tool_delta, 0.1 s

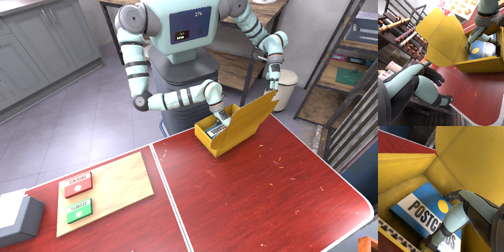R 136 624 511, 2 100 -3, 55 -3 -83, 81, tips 13 -17 99, 18 97 100, 4 96 102. L 331 501 634, -1 98 -18, 7 18 98, 35, tips 13 -16 105, 17 -63 105, 3 -63 106. Base. Camera 636, -3 75 66, 100 5 0

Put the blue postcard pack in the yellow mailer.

R499500501500500500500t499509503i499493503m500490502 L500500500500500500501t500500500i500500500 B500500500
